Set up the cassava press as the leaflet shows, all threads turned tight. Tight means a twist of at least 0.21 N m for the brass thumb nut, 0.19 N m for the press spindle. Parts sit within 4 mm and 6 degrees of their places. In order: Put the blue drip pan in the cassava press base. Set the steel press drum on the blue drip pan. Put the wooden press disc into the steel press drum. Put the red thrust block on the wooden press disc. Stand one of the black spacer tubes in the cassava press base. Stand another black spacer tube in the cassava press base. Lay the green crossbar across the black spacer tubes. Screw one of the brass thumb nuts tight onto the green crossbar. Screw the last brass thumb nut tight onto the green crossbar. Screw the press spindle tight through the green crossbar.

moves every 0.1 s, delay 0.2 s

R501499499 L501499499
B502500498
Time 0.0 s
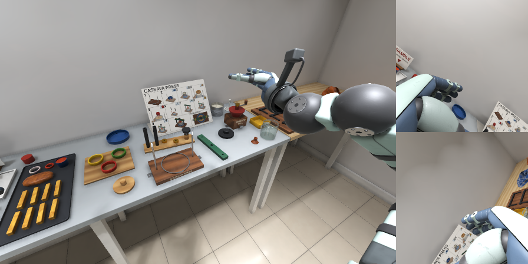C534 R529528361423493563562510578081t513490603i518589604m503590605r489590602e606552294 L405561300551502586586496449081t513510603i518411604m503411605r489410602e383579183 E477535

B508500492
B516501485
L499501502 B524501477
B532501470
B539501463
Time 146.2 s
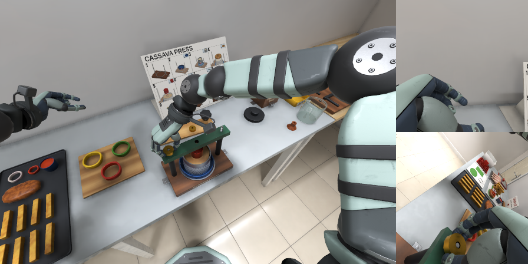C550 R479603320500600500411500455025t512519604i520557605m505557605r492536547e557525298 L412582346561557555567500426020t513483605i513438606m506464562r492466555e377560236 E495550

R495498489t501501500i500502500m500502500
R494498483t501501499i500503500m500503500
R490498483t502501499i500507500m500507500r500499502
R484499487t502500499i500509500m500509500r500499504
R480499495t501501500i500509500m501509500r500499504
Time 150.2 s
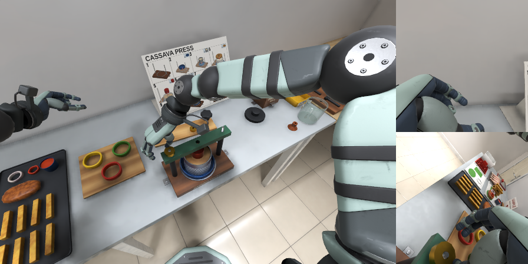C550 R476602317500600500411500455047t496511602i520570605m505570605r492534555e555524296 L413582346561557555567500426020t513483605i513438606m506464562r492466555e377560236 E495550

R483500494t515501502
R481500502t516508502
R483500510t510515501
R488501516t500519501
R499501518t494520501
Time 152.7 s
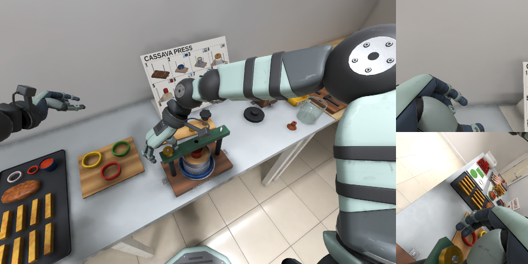C550 R476603315500600500411500455055t512503605i520570605m505570605r492534555e554524297 L412582346561557555567500426020t513483605i513438606m506464562r492466555e376560236 E495550

R483500505t499509500
R488500514t496508500
R494500520t494506500
R505500521t489502500
R517501517t487495501
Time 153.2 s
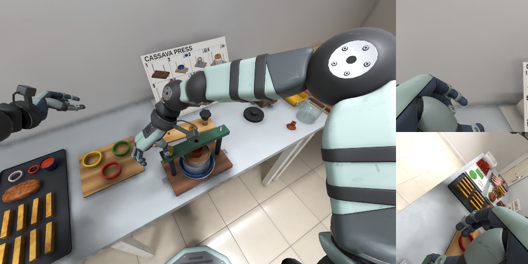C550 R469603317500600500411500455044t526514604i520570605m505570605r492534555e548527300 L412582347561557555567500426020t513483605i513438606m506464562r492466555e377560238 E495550

R523502506t486487502
R525502497t485478503
R524503498t483470503
R523503504t488462503
R519502507t492453502
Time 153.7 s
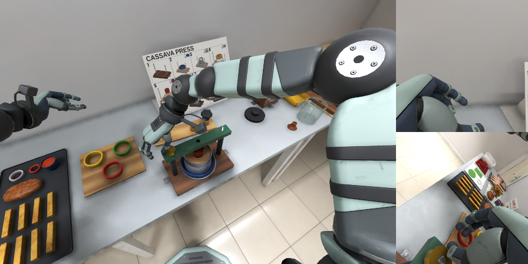C550 R476602319499600500411499454021t512537599i520570605m505570605r492534555e556526299 L413582347561557555567500426020t513483605i513438606m506464562r492466555e378560238 E495550

R516502508t492445501
R515502509t495439500
Rt499439499
Rt500441499
Rt501442499
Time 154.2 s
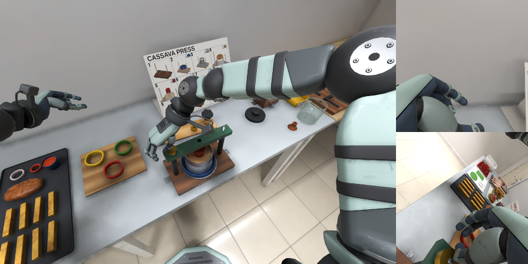C550 R478602319498600500412499453018t507539599i520570605m505570605r492534555e558525300 L414582347561557555567500426020t513483605i513438606m506464562r492466555e380559239 E495550

Rt502443499
R518502509t503444500
R517499509t507444500
R517494509t510444501
R518490508t511445501
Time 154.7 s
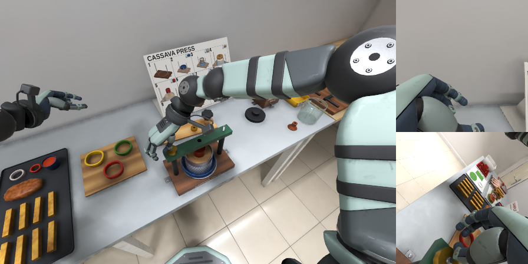C550 R479602319498600500412498453018t509540600i520570605m505570605r492534555e559525300 L414582347561557555567500426020t513483605i513438606m506464562r492466555e380559239 E495550

R518489508t510447500
Rt504468496
R497502499t496507500
R492507497t493516503
R495509497t494516502
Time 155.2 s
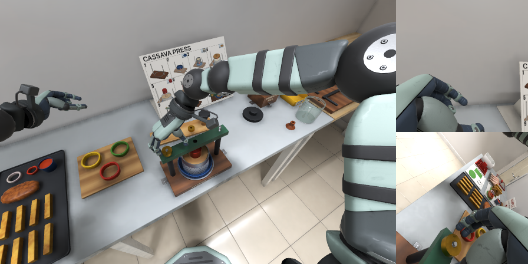C550 R479599320499600500411499455068t521490602i520570605m505570605r492534555e555524297 L412581346561558555567500426020t513483605i513438606m506464562r492466555e375560236 E495550

R501508498
R505505499t498504500
hold
hold
hold
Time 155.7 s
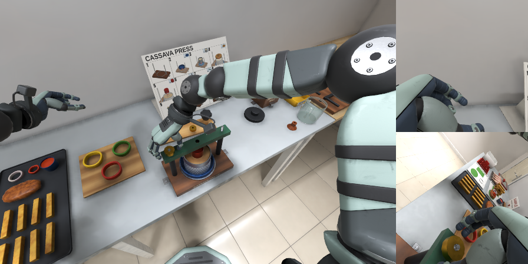C550 R480603320500600500411500455050t514508604i520570605m505570605r492534555e556525298 L412582346561557555567500426020t513483605i513438606m506464562r492466555e377560237 E495550

hold
hold
Rt499502500i500498500m500498500
Rt499505500i500495500m500495500
Ri500495500m500495500
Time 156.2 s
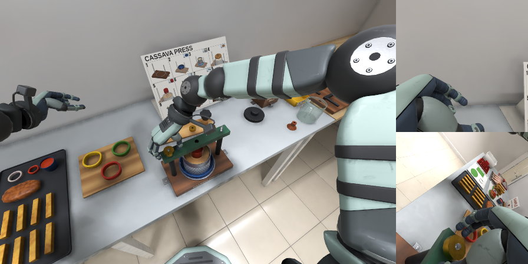C550 R480603320500600500411500455050t513508605i520570605m505570605r492534555e556525298 L412582346561557555567500426020t513483605i513438606m506464562r492466555e377560237 E495550

Rt500505500i500495500m500495500
Rt500504500i500495500m500495500
Rt500504500i500495500m500495500
R501499499t500504500i500495500m500495500
Rt500504500i500495500m500495500
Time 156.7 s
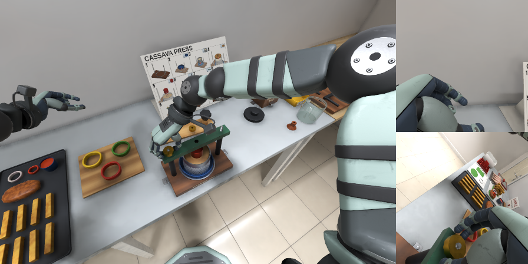C550 R480603320500600500411500455034t512515605i520561605m505562605r492534555e556525298 L412582346561557555567500426020t513483605i513438606m506464562r492466555e377560236 E495550

Rt500504500i500495500m500495500
Rt500502500i500495500m500499500
Rt500501500i500499500m500499500
Rt501513497i499495498m500493497r500500499
Rt502523493i498490496m499489495r500500497
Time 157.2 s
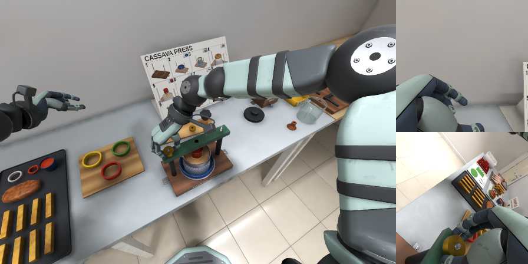C550 R479603320500600500411500455026t513518605i520556605m505557606r492534555e556525298 L412582346561557555567500426020t513483605i513438606m506464562r492466555e377560236 E495550

Ri498490497
R501499499500502500500m500489497r500500498
R501499499500511500500i499490497r500500498
R501499499500519500500m500489496r500500498e511497497
R501499499501522500500r500500498
R501499500501523500500
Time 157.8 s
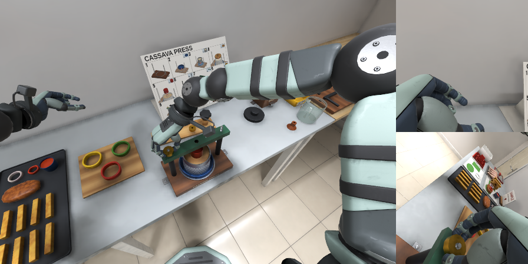C550 R479603320500600499405500469024t512520604i520555605m506557606r492534551e558524297 L412582346561557555567500426020t513483605i513438606m506464562r492466555e377560237 E495550

R501499500500523500500t504523493i498490497m499487495r500501498
R501499501500523500500t505525492i498489497m499485494
R502499501500523500500t506528490i498488496m499484493r500501498
R502499501501522500500t507528490
R502499501501516500500r500501499
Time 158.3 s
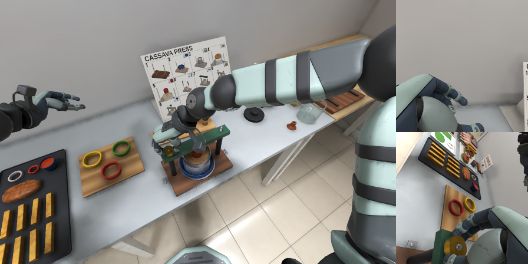C550 R479603320500600499401500511022t510521604i520554605m505557605r492535548e561520294 L412582346561557555567500426020t513483605i513438606m506464562r492466555e377560237 E495550

R502499501500511500500
R502499501500509499500
R503499501500508499500
R503499501500508500500
R503499501500509500500t509527490m499483493
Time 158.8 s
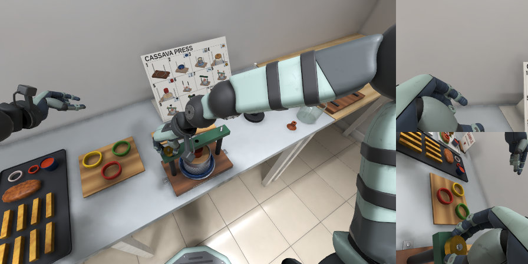C550 R479603320500600500405500532021t510522604i521553605m506558605r492536547e560518291 L412582346561557555567500426020t513483605i513438606m506464562r492466555e377560237 E495550

R503499502501509500500
R503499502501508500500e497499500
R502499499500497500500
hold
hold
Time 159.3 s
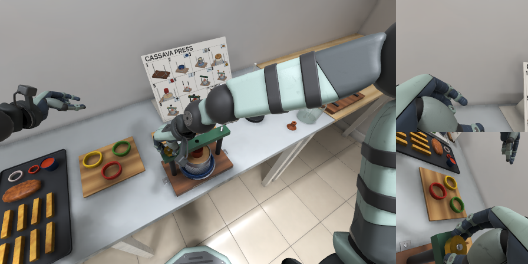C550 R479603320499600500408499540021t511522604i521553605m506558606r492536547e560517291 L412582346561557555567500426020t513483605i513438606m506464562r492466555e377560237 E495550

hold
hold
R502500499500505500500
R502499500500510500500
R502499500500511500500t508527489m499482492
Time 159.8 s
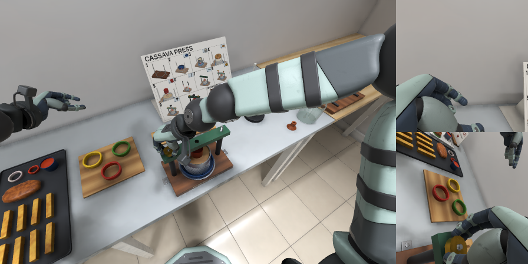C550 R479603319499600500409499541021t512522604i521553605m506558606r492536547e560517291 L412582346561557555567500426020t513483605i513438606m506464562r492466555e377560237 E495550

R502499500500511500500
R503499500500512500500
R503499500500512500500
Rt510526489i497489496
R503499500500503499500
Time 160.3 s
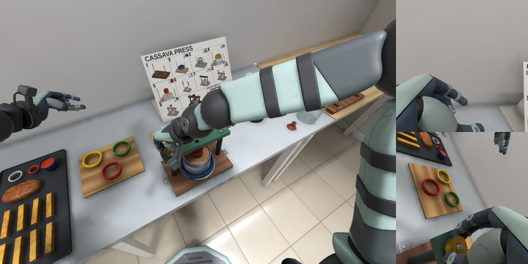C550 R479603319499600500418499558021t511522604i521552605m507558606r492536547e556515288 L412582346561557555567500426020t513483605i513438606m506464562r492466555e377560237 E495550

hold
hold
R502499499500500500500
hold
Rt510526489m497480491
hold
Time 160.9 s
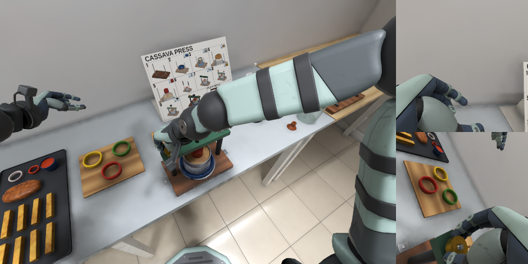C550 R479603319499600500419500559021t512522604i520553605m507558606r492536547e556515288 L412582346561557555567500426020t513483605i513438606m506464562r492466555e377560237 E495550

Rt509523492i498491497m498483493
R503499500t503510498i499496499m500493498
R503499501500502500500t499500500i501500500m501500500
Rt500499500i500501500m501500500
Rm500501500
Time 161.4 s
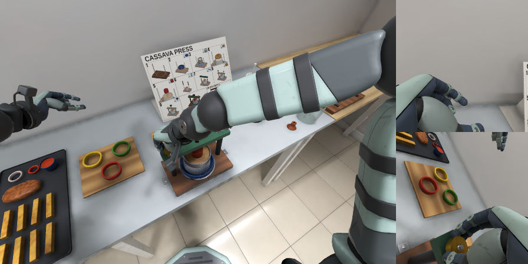C550 R479603319499600500419500559022t512521604i520553605m506559606r492536547e556515288 L412582346561557555567500426020t513483605i513438606m506464562r492466555e377560237 E495550

Rt500500499i499501500
Rt500499500i500501500m500502500
Rt500495500i500506500m500505499r500499502
Rt500491500i500512499m499508499r500499504
Rt501490500i499516499m499509499r500498505
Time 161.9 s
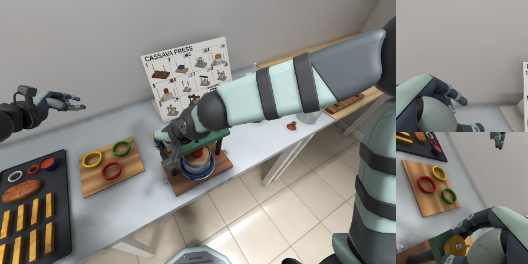C550 R479603320499600500420499560029t512518604i521558605m507563606r492536548e555514288 L412582346561557555567500426020t513483605i513438606m506464562r492466555e377560237 E495550

Ri499509500m499505500r500499505
Rr500499504
hold
hold
hold
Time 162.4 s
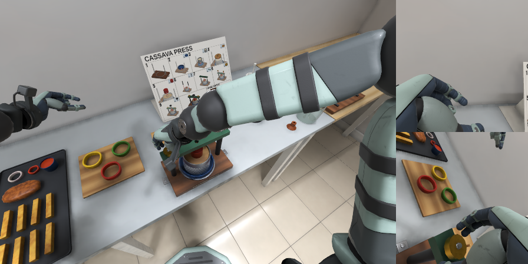C550 R479603320499600500420500560050t513509604i520571605m506570605r492533555e555514287 L412582346561557555567500426020t513483605i513438606m506464562r492466555e377560237 E495550

hold
R502499499
hold
R501498499
R501491499
R501483499
R503482503
R505486509500499500500
R508493521500498500500
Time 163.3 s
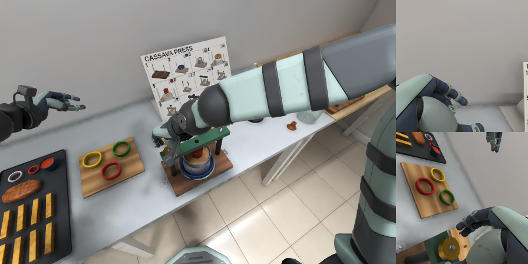C550 R479598320499600500420500560050t513509604i520571605m506570605r492533555e557512285 L412582346561557555567500426020t513483605i513438606m506464562r492466555e377560237 E495550

R512499532500497500500
R515504540500496500500
R516508544500496500500
R516514544500495500500
R516519541500494500500
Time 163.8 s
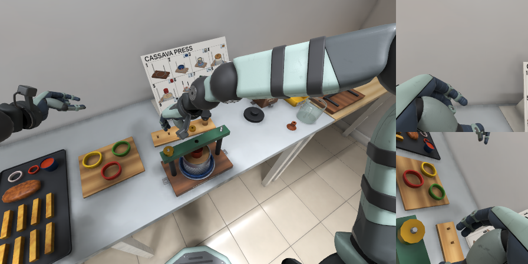C550 R485598338500600499416500555050t513509604i520571605m506570605r492533555e561518291 L412582346561557555567500426020t513483605i513438606m506464562r492466555e377560237 E495550

R515525538500494500500
R514530535500494500500
R513534532501493500500
R513536530501492501500
R513536528500492501500
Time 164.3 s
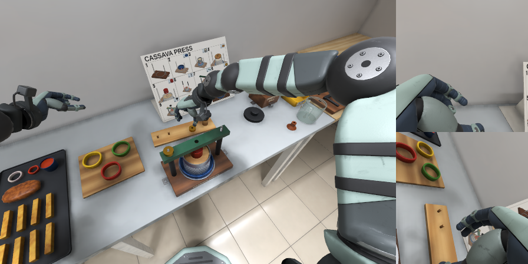C550 R492612360500600499410501544050t513508604i520571605m506570605r492533555e559533303 L412582346561557555567500426020t513483605i513438606m506464562r492466555e377560236 E495550

R513533527500493500500
R510526522501494500500
R508519516501495500500
R505509508
R502502501500499500500
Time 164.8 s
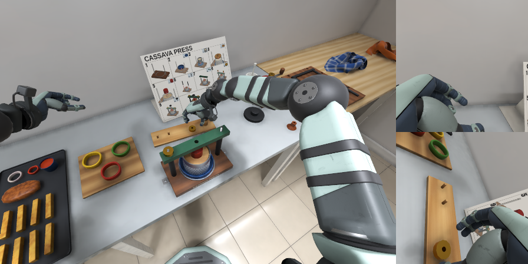C550 R498628373500600500405500532050t513508604i520571605m506570605r492533555e556551311 L412582346561557555567500426020t513483605i513438606m506464562r492466555e377560236 E495550

hold
hold
R497508501t500501501i500498501m500499500
R493516503
R493519502t500501500i500499500
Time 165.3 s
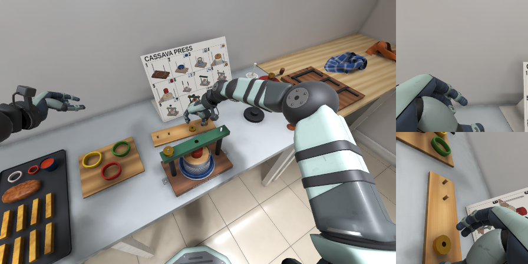C550 R497631375500600500405500531049t513509604i520570605m506570605r492533555e555554312 L412582346561557555567500426020t513483605i513438606m506464562r492466555e377560236 E495550

R495518501
R498517500
R500513499
R501507498
hold
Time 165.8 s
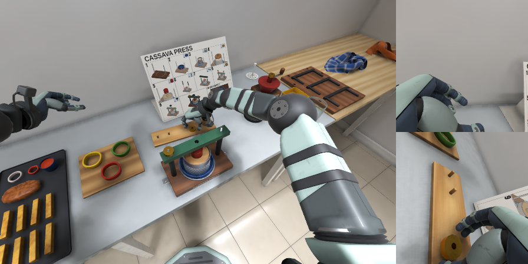C550 R494640376500600500405500531047t513510604i520569605m506570605r492533555e551562313 L412582346561557555567500426020t513483605i513438606m506464562r492466555e377560236 E495550

R501500499
hold
Rt500502500i500498500m500498500
Rt500505500i500495500m500495500
Rm500495500
Rt500505500i500495500m500495500
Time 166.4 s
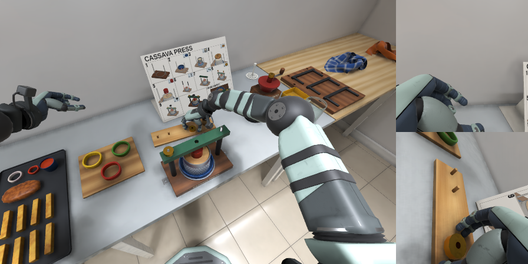C550 R494641376500600500405500531044t513511604i520567605m506568605r492533555e551562313 L412582346561557555567500426020t513483605i513438606m506464562r492466555e377560236 E495550

Rt500504500i500495500m500495500
Rt500504500i500495500m500495500
Rt500504500i500495500m500495500
Ri500495500m500495500
Rt499504500i500495500m500494500
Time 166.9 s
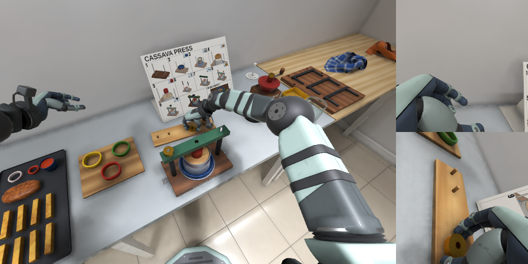C550 R494641376500600500405500531029t513518604i520559605m506560605r492533555e551562313 L412582346561557555567500426020t513483605i513438606m506464562r492466555e377560236 E495550

Rt499499500i500495500m499500500
Rt500503500i500499500m499498499
Rt501510498i500497499m500495498r500501499
Rt502517496i499495498m500492497r500500497
Rt501513497i499495498m500494498
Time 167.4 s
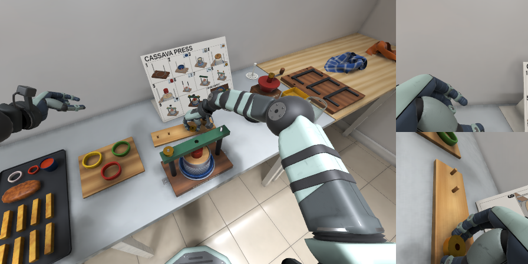C550 R494641376500600500405500531027t512518605i520556606m505557605r492533555e551562313 L412582346561557555567500426020t513483605i513438606m506464562r492466555e377560236 E495550

R501497498i499494499m500493498r500500498
R501487498m500492498r500500498
R502475498t501513497r500500498
R505464492500501500500i499494498r500500498
R508457486t502514497m499492497r500500498
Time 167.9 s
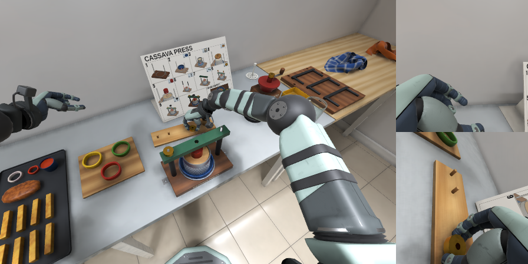C550 R494638375500600500405500531024t513519604i520555606m506557606r492534551e552558313 L412582346561557555567500426020t513483605i513438606m506464562r492466555e377560236 E495550

R511451481500502500500t502516496i499493498m499491497r500501498e521460487
R514450477500502500500t502517495m499491496
R517452475500502500500t501518495r500501499
R520454473500503500500i499492497r500501499
R523459470499503500500
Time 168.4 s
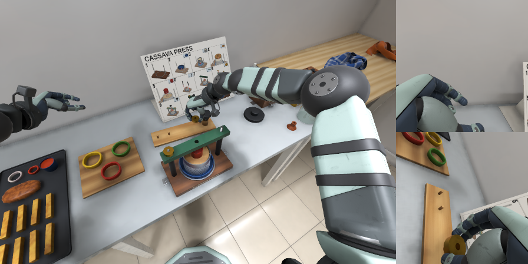C550 R500614367500600500406500534023t514520604i520555605m505556605r492535548e563536304 L412582346561557555567500426020t513483605i513438606m506464562r492466555e377560236 E495550

R527464468499503500500
R532473466500504500500
R533484466500504500500
R528493471499503500500
R521498479500502500500
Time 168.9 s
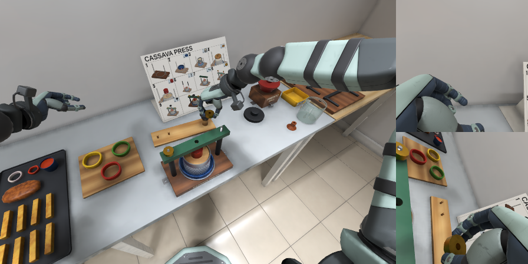C550 R514595350500600500409500541023t513520604i520555605m504556605r492535548e581520288 L412582346561557555567500426020t513483605i513438606m506464562r492466555e377560236 E495550

R511500490500501500500
R503500497
hold
hold
hold
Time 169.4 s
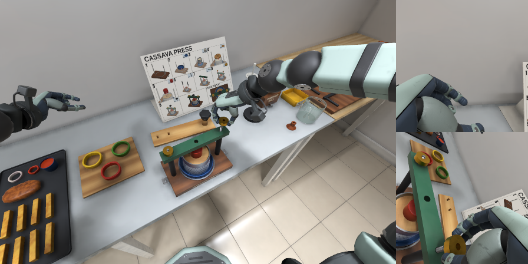C550 R521595343500600500410500543023t513520604i520555605m504556605r492535548e586519283 L412582346561557555567500426020t513483605i513438606m506464562r492466555e376560237 E495550

hold
R501500498
R501502497
R501504497
R501504497
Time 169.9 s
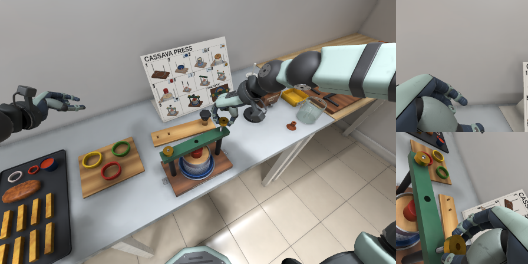C550 R521595343500600500410500543023t513520604i520555605m504556605r492535548e586519283 L412582346561557555567500426020t513483605i513438606m506464562r492466555e376560236 E495550

R500504498
R500504500
R499504502
R500503502
R500503500
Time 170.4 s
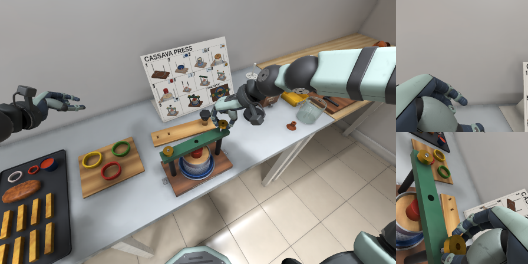C550 R521597343500600500410500543023t513520604i520555605m504556605r492535548e585520284 L412582346561557555567500426020t513483605i513438606m506464562r492466555e376560236 E495550

R501503499
R502504498
R502505498
R501505498
R501505498
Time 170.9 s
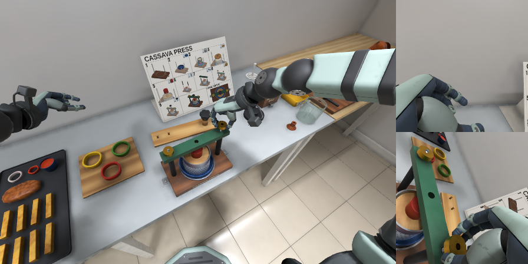C550 R521600343500600500410500543023t513520604i520555605m504556605r492535548e585521285 L412582346561557555567500426020t513483605i513438606m506464562r492466555e376560236 E495550

R501505498
Rt500517495i499492498m501491497r500501499
hold
hold
R502499501t500515496i499493498
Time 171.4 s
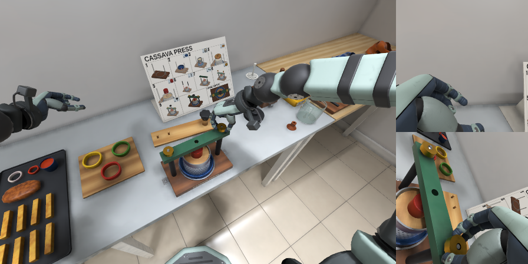C550 R520602343500600500410500543023t513520604i520555605m505557605r492536547e585521286 L412582346561557555567500426020t513483605i513438606m506464562r492466555e377560236 E495550

R501499503t500507499i499497500m500496499
R499498504t501500500i499500500m499500500
R496499504t499500500i500501500m499501500
R490499500t499501500
R484499497t499502499i500502500m500502500
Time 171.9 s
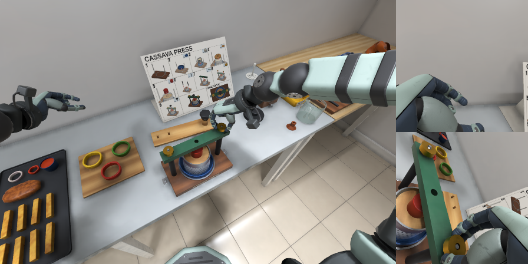C550 R520602344500600500410501543026t514517605i520555605m505557605r492536547e584522288 L412582346561557555567500426020t513483605i513438606m506464562r492466555e376560237 E495550

R481499499t500504499i500503500m500503500
R480499505t501505499i500507500m500507500r500499501
R484499514t500505499i500510500m500509500r500499504
R491499520t496505500i500510500m500509500r500499505e491508512
R504499522t492504500i500507500r500499505e498509509
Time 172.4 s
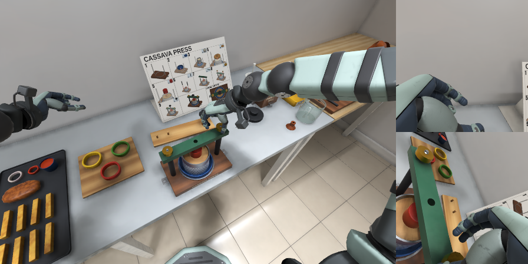C550 R512602345501600499410501543044t518505604i520561605m505563606r492536547e577522291 L412582346561557555567500426020t513483605i513438606m506464562r492466555e376560237 E495550

R516500520t490501500r500499504
R524500508t488496500r500499504
R524500492500500500500t489493500
R514499481t492491500
R501498479t499496500
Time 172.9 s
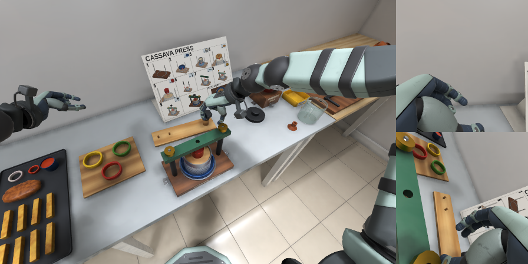C550 R517602351500600499410501544044t512514604i520570605m505570606r492534555e581523290 L412582346561557555567500426020t513483605i513438606m506464562r492466555e377560236 E495550

R491499483t504499500
R487500490
R484500498t506504501
R484499505t506507501
R488499512t503511501
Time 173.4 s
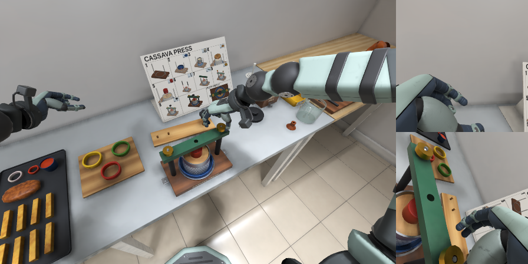C550 R515602344501600500410501544055t510502604i520570605m505570606r492534555e580521289 L412582346561557555567500426020t513483605i513438606m506464562r492466555e376560237 E495550

R495500518t499513500
R504500521t495514500
R514500520t488512500
R523501510t486504500
R525501494t488498500
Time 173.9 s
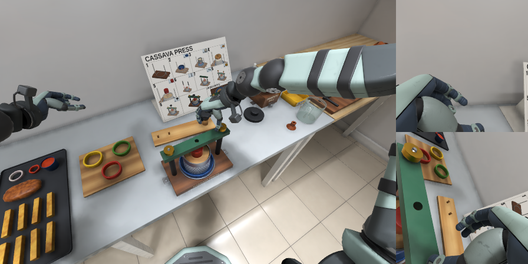C550 R512602351501600500410501544042t525515604i520570605m505570606r492534555e578524293 L412582347561557555567500426020t513483605i513438606m506464562r492466555e377560238 E495550

R515500483t491493500
R503500478t495490501
R492499481t499491501
R486499487t504493501
R483499496t507498501
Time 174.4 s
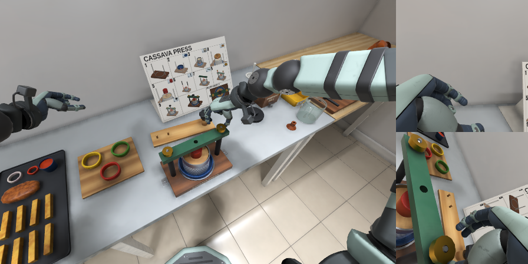C550 R517602346500600500410500544046t503511604i520570605m505570606r492534555e581522288 L412582346561557555567500426020t513483605i513438606m506464562r492466555e376560236 E495550

R483500504t510504501
R487499512t510510501
R492499518t505515500
R502500521t497518500
R512500521t494517500
